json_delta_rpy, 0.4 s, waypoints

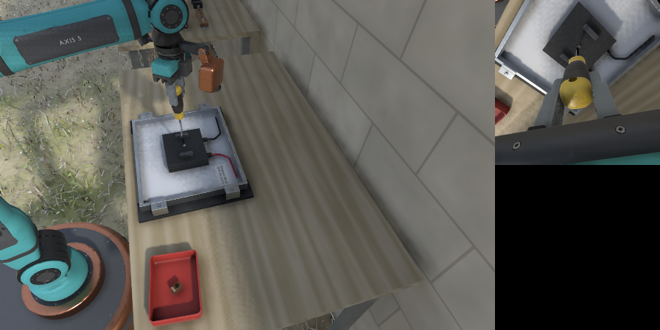R 565 -69 219, -2 0 -100, 82 57 -2, 31. Camera 293 -721 734, 41 52 -75, 80 -60 3

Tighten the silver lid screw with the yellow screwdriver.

{"arm": {"position": {"x": 1.8, "y": 3.6, "z": -0.6}, "rotation": {"roll": 0.4, "pitch": -0.3, "yaw": 58.2}, "grip": 0.19}}
